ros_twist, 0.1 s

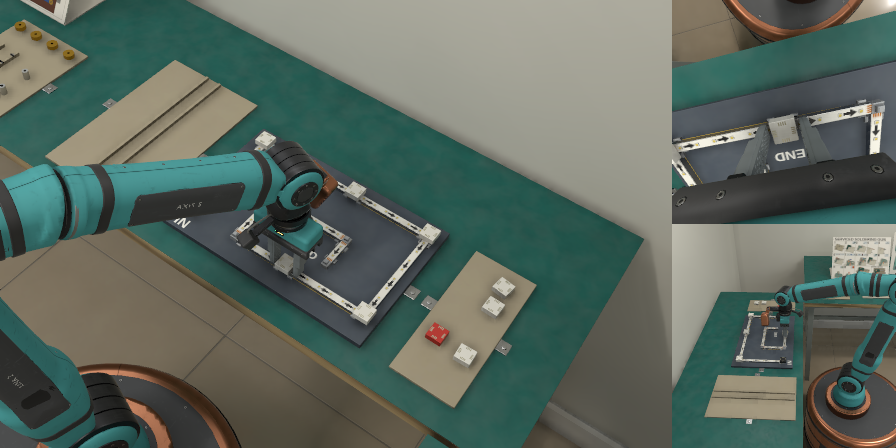R 385 -229 30, 0 0 -100, 23 97 0, 39. Camera -392 -541 1179, 60 18 -78, 36 -93 7

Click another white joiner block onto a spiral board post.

twist: {linear: {x: 0.001, y: 0.000, z: 0.078}, angular: {x: 0.00, y: 0.00, z: 0.00}}
gripper: {position: 0.039}
